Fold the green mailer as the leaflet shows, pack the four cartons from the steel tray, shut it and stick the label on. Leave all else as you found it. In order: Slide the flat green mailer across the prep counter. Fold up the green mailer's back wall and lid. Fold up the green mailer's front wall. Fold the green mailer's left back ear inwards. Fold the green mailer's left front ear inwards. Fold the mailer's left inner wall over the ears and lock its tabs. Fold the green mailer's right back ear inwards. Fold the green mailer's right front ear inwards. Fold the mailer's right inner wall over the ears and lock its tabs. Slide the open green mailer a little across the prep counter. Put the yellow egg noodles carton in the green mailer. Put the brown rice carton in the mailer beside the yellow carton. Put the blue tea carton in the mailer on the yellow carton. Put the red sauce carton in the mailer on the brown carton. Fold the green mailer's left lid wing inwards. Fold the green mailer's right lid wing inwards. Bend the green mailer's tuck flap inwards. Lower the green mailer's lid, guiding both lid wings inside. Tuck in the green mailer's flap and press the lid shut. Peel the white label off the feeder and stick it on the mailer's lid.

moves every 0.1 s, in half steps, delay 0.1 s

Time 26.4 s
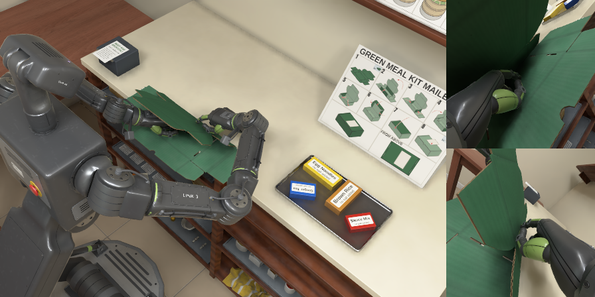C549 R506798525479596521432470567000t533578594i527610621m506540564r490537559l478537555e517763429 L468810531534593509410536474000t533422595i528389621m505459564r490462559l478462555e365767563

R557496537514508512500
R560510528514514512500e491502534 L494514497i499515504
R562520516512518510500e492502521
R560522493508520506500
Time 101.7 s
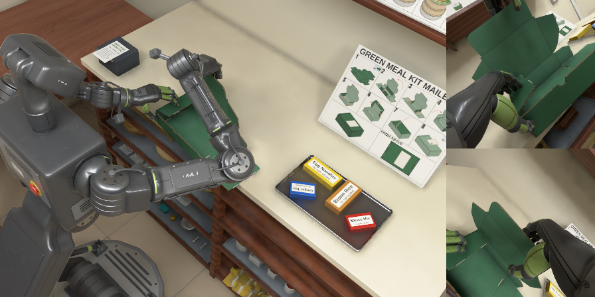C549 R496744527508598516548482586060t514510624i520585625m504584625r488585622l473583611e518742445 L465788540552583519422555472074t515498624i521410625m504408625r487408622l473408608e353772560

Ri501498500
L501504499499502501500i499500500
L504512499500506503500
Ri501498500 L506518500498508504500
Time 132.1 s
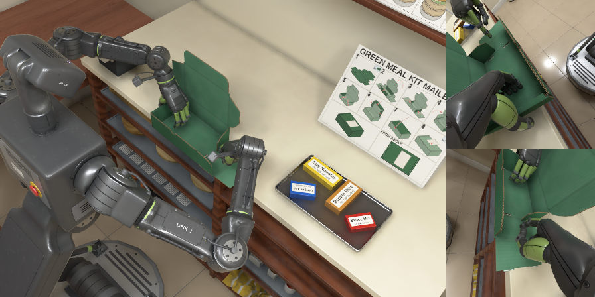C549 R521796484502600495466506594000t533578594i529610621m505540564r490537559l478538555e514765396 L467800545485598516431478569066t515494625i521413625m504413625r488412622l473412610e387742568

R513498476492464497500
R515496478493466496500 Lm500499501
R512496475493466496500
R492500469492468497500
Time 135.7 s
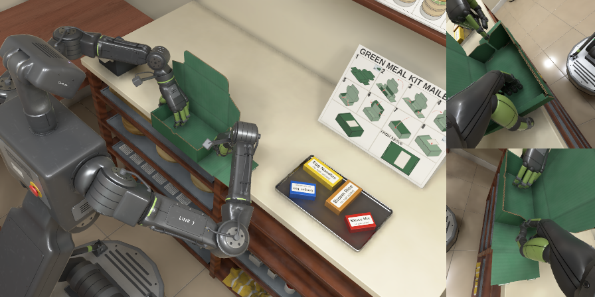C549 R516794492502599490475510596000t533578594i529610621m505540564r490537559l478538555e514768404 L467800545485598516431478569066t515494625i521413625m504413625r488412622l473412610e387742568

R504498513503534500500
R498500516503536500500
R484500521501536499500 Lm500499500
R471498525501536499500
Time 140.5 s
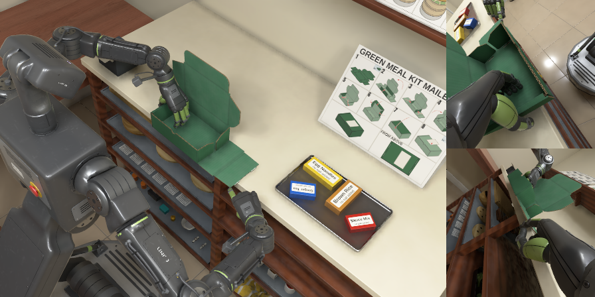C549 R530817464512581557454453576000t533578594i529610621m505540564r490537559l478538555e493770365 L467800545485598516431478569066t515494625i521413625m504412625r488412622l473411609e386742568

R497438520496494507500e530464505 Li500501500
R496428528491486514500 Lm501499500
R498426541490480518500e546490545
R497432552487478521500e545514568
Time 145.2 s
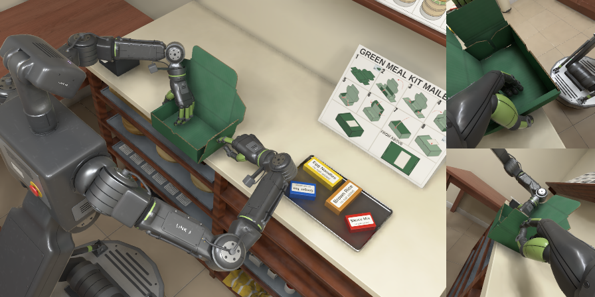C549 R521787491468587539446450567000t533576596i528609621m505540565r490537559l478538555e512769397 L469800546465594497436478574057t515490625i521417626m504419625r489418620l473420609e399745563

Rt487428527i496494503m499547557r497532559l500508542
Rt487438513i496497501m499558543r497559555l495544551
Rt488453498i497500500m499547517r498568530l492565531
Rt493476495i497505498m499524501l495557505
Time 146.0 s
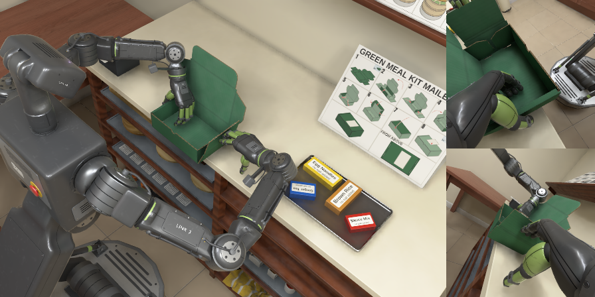C549 R521787491468587539446450567096t515488623i520605624m504605626r487607622l472604602e512769397 L469800546465593497436478574057t516490625i521417626m504419625r489418620l473419609e399745563

Ri500504498
Rt500508502i501497501m500496500r500495500l500497502 Lt499500500
R491494505t500517502i501488501m500489500r500488500l500491505
R486490511501498501500t500515501i501488501m500489500r500488500 Li500499500
R481490515t500510500i500490500m500489500r500488500l501491504
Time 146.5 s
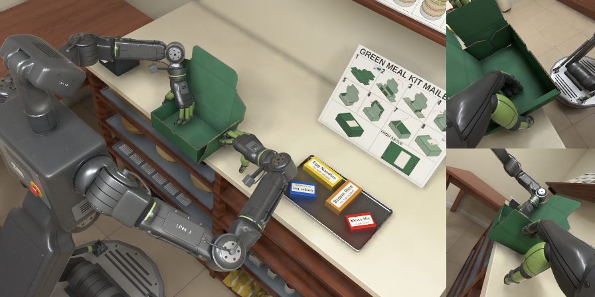C549 R521787491468587539446450568090t515496625i521600626m504601626r488601622l472601604e512769397 L469800546465593497436478574058t515491625i521417626m504419625r489418620l473419609e399745563

R481490515501498501500t500508499i500491499m500489499r500488500l501490503
R483490514t500504500i500490500m500488500r500489500l501490502
R483488514503498500500t500505500i500497500m500495500r500495500l500493501
R481488515504498502500t500501500m500501500r500497500l500496500e503498503
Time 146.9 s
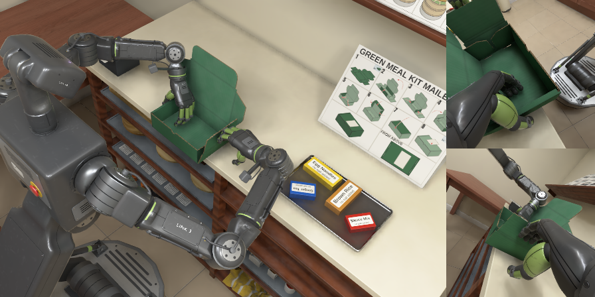C549 R517785494467586539445448566060t515509625i521584626m504583625r488584621l473586609e512770399 L469800546465593497436478574059t515491624i521416626m504419625r489418620l473419609e399745563

R481488515t500509500i500496500m500500499
R483490514501500501500t501522497i500488499m500496499
R483490514501498501500t503535492i500480497m500491499
R483490514501498501500t500494500i500502500m500500501
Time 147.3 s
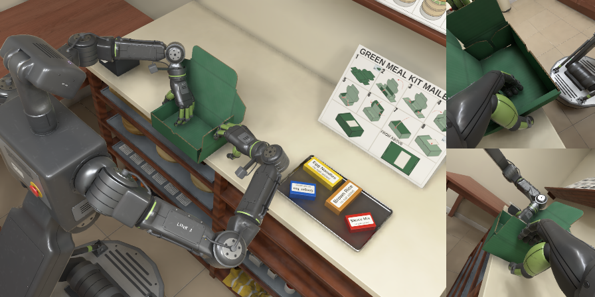C549 R514783497465584541446446565039t516524623i521577625m504580624r488582622l473583609e513770400 L469800546465593497436478574059t515491624i521416626m504419625r489418620l473420609e399745563

R483488514m500504501
R481488515501498501500m500507501
R481490515503498503500i500503500
R474498522504498504500m501503501
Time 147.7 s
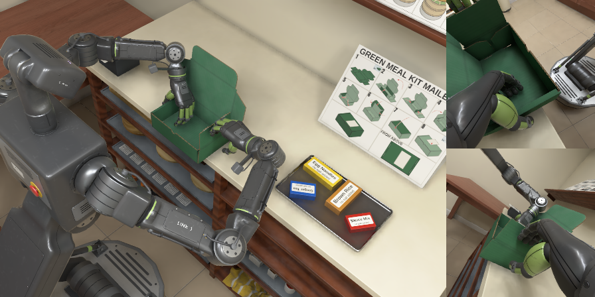C549 R510780500463584541445445563052t515514624i521581626m504581625r488582622l473583609e513771402 L469800546465593497436478574059t515491624i521416626m504419625r489418620l473419609e399745563

R467508532507498504500t500496500i500503500m501506501r500503500l500504500
R459524539508498506500i500504500m500505500
R458534540507498507500t500501500i500503500m500501500r500499500l500499500
R468532530499498499500t500502500m500498500r500498500l500497500
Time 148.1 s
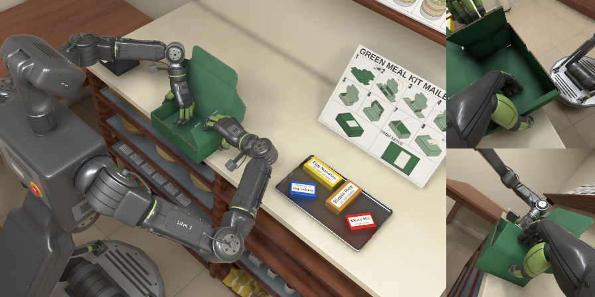C549 R504782506460580544447440560058t515510624i521581625m504585626r488584622l473587609e511775406 L469800546465593497436478574059t515491624i521416626m504419625r489418620l473419609e399745563

R483524519489500488500m500497500
R493512507490500490500i500499500m500498500
Rm499498500
R499500501499500499500
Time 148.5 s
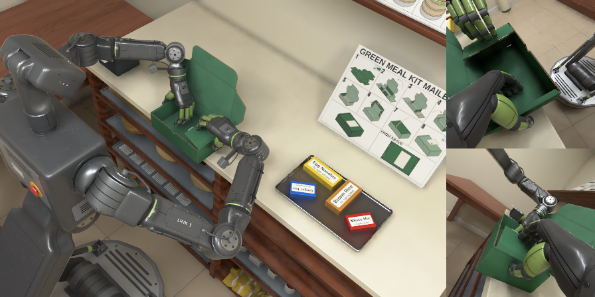C549 R500788510462583541444444562056t515512624i521583625m504583625r488582622l473584609e510777409 L469800546465593497436478574059t515491624i521416626m504419625r489418620l473419609e399745563

hold
Rm500497500
Ri500497500m500496500r500498500l500498500
R496504504496500496500t500508500i500496500m500498500r500495500l500495500
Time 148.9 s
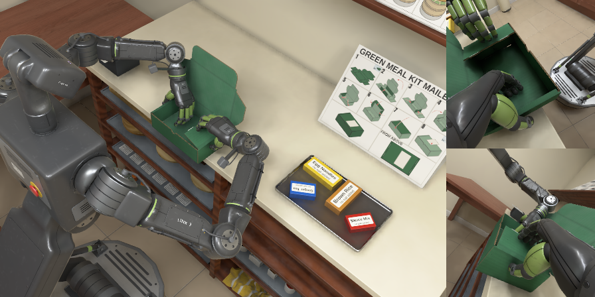C549 R500788510463583541444445562055t515512624i521582625m504583625r488582622l473584609e510776409 L469800546465593497436478574059t515491624i521416626m504419625r489418620l473419609e399745563

R493506507489500491500r500495500
R490508510488498490500t500508500i500497500m500497500r500495500l500496500
R490510510488498490500 L487520507
R490512510485498487500t500507499
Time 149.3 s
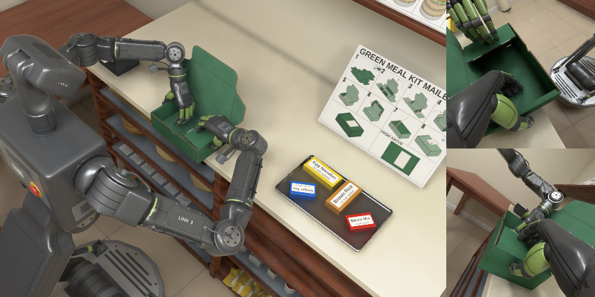C549 R500789510469589533440454565050t515515625i521578625m504581626r488576622l473578609e512774411 L469800546464593497436478574059t515492624i521416626m504419624r489421620l473419609e399745563

R491512508483500485500
R491512508482500484500 L490518504501500507500
R491514505482500484500e511480514
R494514506483500485500
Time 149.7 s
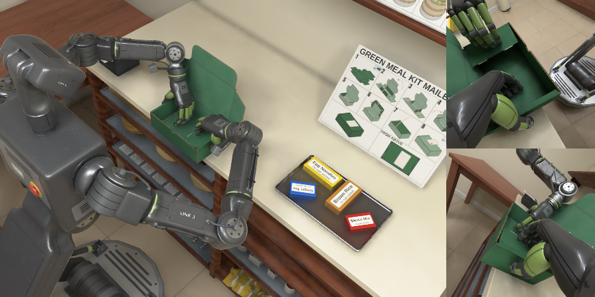C549 R499792511479596521435470570046t515517624i521577625m504579625r488576622l473578609e514770415 L469800546464593497437478574059t515492624i521416626m504419624r489423620l473419609e399745563

R496512504483500485500
R494512503485500484500t501507500i500497500m500497500r500497500l500497500
R494514503486500486500
R496512501486500488500i500496500m500496500r500497500l500497500
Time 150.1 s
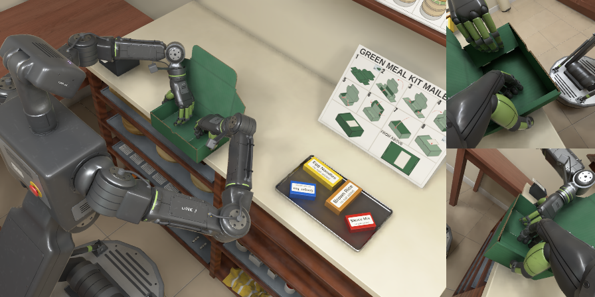C549 R500794511490599511433485573042t515519624i521575625m504578625r488573622l472575609e516767418 L469800546464593497437478574059t515492624i521416626m504419624r489423620l473419609e399745562

R497512500488500490500t500506499r500498500l500498500
R499512499489500491500t500506499i500497499m500497499r500497500l500497500
R499512499489500491500t500506499i500497499m500497499r500497500
R499510501486500488500r500499500l500498500
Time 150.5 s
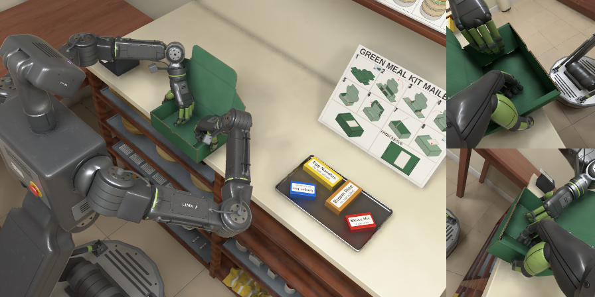C549 R500796510497600502432496574035t515523623i521572625m504574625r488571621l472572609e516765421 L469800546464593497437478574059t515492624i521416626m504419624r489423620l473419609e399745562

R497508503481500483500m500499500r500499500
R497506500478500480500t500504500i500498500m500499500r500499500l500499500
R497506500477500478500t500505500l500499500
R499506501477500478500i500497500m500498500r500498500
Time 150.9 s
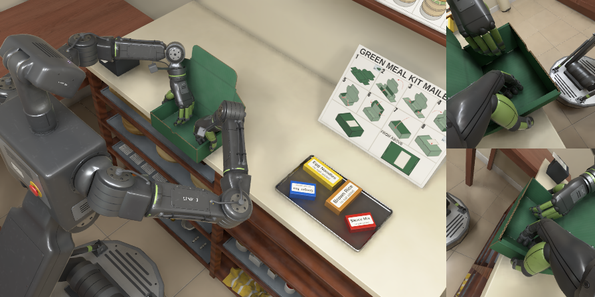C549 R501797510511599487433517573031t515526624i521570624m504573624r488570621l472571609e517762428 L469800546464593497437478574059t515492624i521416626m504419624r489423620l473419609e399745562

R497504503478500480500i500497500m500498500l500498500
R499500501485500487500t500505499i500497500m500497500r500498500l500498500
R497498500t500506499i500497500r500498500l500498500
R497496500t501508499i500496500m500497500r500498499l500498500
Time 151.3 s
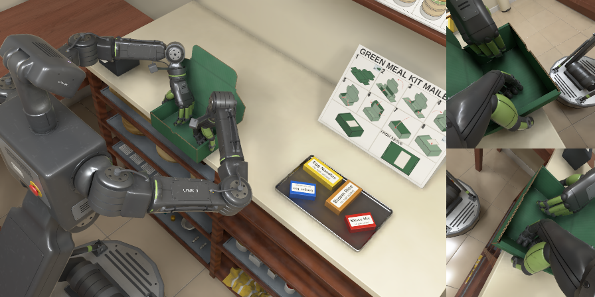C549 R501798510520595477436531570027t515528624i521568624m504571625r488568621l472569609e517760434 L469800546464593497437478574059t515492624i521416626m504419624r489423620l473419609e399745562

R497494500t501509498i500495499m500497499r500497499l500498500
R499494501t501511497i500494499m500496499l500498500
R499494501t501512497i500492499m500495499l500498500
Rt501513496m500495499
Rt501514496i500492498m500494499l501498500
Rt501516495i500491497m500493498r500498500
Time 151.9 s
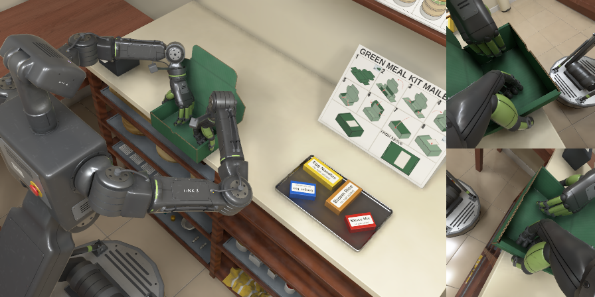C549 R501797510520595477435530570024t515529624i521567625m504569625r488566621l472566609e517760434 L469800546464593497437478574059t515492624i521416626m504419624r489423620l473419609e399745563

Rt502517495i500490497
Rt502519494r500498500
hold
R497496500t502521493i499490497m500492498r500497499
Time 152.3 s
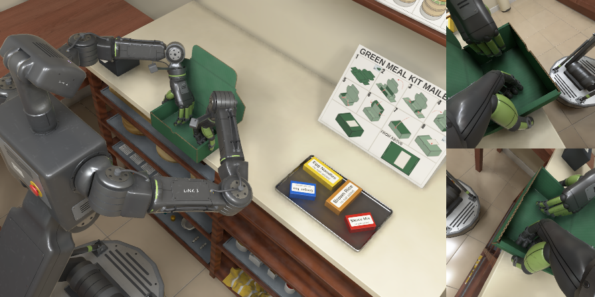C549 R501797510520595477435530570023t515529624i521566625m504569625r488566621l473565609e517760434 L469800546464593497437478574059t515492624i521416626m504419624r489423620l473419609e399745563

R497494500
Rt502523492i499488497
hold
Rt503524491m501492497
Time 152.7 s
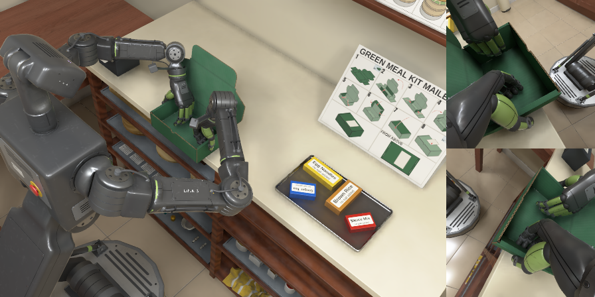C549 R501797509520595477435530570021t515530624i520565625m503568625r487565621l473565609e517760433 L469800546464593497437478574059t515492624i521416626m504419624r489423620l473419609e399745563

Rt503525491i500488496m501492497
Rt503527490i500486496m501490497r500498500l500498500
Rt503528489i500485495r500497500
Rt503528488i499485495m500491497l500498500
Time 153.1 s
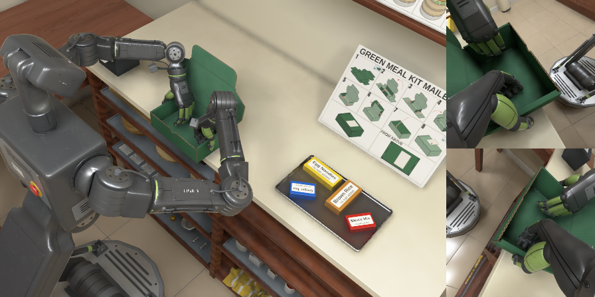C549 R501797509520595477435530570016t516532624i521563625m504565624r487564621l473564609e517759433 L469800546464593497437478574060t515493624i521416626m504420624r489423620l473419609e399745563

Rt503529487i499485495m500491497r500498500l500498500
R494492506t503529487r500498500l500498500 L490518501
R496490504t503528487i500488496r500498500l500498500 L492518500
R494490503t503529486i500487495m500495499r500497499l500498500
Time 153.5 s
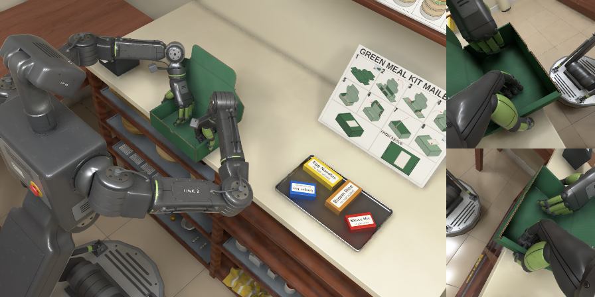C549 R501797509520595476436531570006t516537623i520557623m504558623r488561621l473561609e517759433 L468800547464593497436478574061t515494624i521416626m504421624r489424620l473419609e399745563

Rt503530485i500486494m500494498l500498500
Rt503531484i499484494m500493498r500498500l500498500
Rt503533483m500492497l500498500
Rt503534482i499483493r501498500
R496494504m501492496r501497499
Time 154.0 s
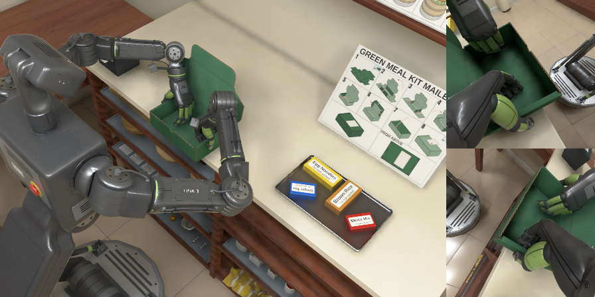C549 R501796509520595477435531570005t516538623i521557624m504558624r488558621l472558609e517759433 L468800547464593497436478574061t515494624i521416626m504421624r489424620l473419609e399745563

hold
R496496504
R497502503
R497506503
R497508500
R497512500
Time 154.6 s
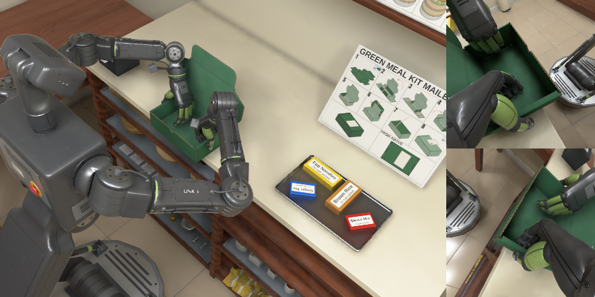C549 R501797509520595477435530570005t516538623i521557624m505558623r488558620l472558609e517760433 L468800547464593497436478574061t514494624i521416626m504421624r489424620l473419609e399745563

R499516499
R500520497
R502524496i499485494m500492497
R502526496t504535482i499483493m500493498
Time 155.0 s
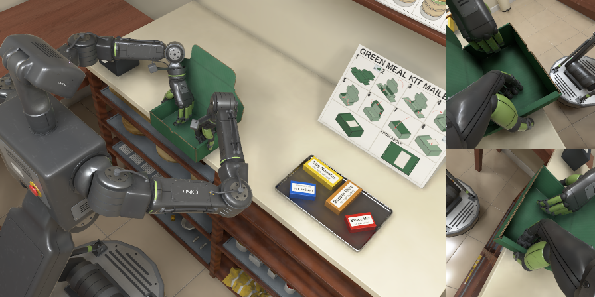C549 R501797509520596478435530570005t516537623i521556624m505558623r488558620l472558609e517760432 L468800547464593497436478574061t514494624i521416626m504420624r489424620l473419609e399745562

hold
R503526497
hold
hold
R504528496
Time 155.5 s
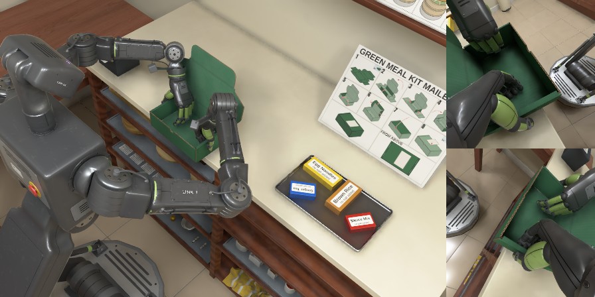C549 R501798509520596479435529570004t516537623i519556624m505557623r488557620l472558609e517760432 L468800547464593497436478574061t514494624i521416626m504420624r489424620l473419609e399745562

R504532496
R506534494
R507536493
hold
